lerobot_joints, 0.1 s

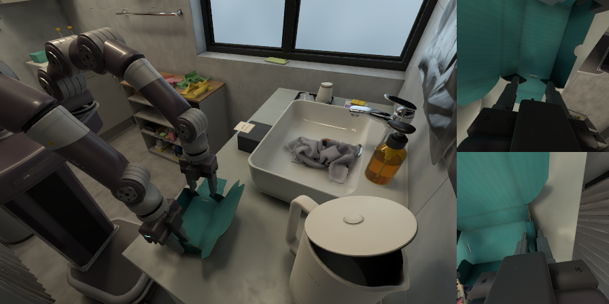R joints -13 59 0 89 -14 17 27, 576 -87 30, 27 -1 -96, -2 -100 1, 20. L joints -11 57 12 62 4 48 -82, 575 76 60, 0 -6 -100, -100 1 0, 57. Torso joints 701. Base. Camera 816 -295 559, -28 71 -64, 95 31 -7
{"right_j1.pos": -13.0, "right_j2.pos": 59.2, "right_j3.pos": 0.0, "right_j4.pos": 88.7, "right_j5.pos": -14.3, "right_j6.pos": 17.1, "right_j7.pos": 27.2, "right_grip.pos": 21, "left_j1.pos": -11.1, "left_j2.pos": 57.0, "left_j3.pos": 11.8, "left_j4.pos": 62.1, "left_j5.pos": 4.1, "left_j6.pos": 48.2, "left_j7.pos": -82.1, "left_grip.pos": 60, "t1.pos": 701.0, "forward.pos": 0.0, "left.pos": 0.0, "turn_left.pos": 0.0}

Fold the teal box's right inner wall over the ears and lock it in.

{"right_j1.pos": -13.0, "right_j2.pos": 59.3, "right_j3.pos": 0.0, "right_j4.pos": 88.5, "right_j5.pos": -14.3, "right_j6.pos": 17.2, "right_j7.pos": 27.2, "right_grip.pos": 21, "left_j1.pos": -11.1, "left_j2.pos": 57.3, "left_j3.pos": 12.1, "left_j4.pos": 62.0, "left_j5.pos": 4.3, "left_j6.pos": 47.6, "left_j7.pos": -82.4, "left_grip.pos": 60, "t1.pos": 701.0, "forward.pos": 0.0, "left.pos": 0.1, "turn_left.pos": 0.0}
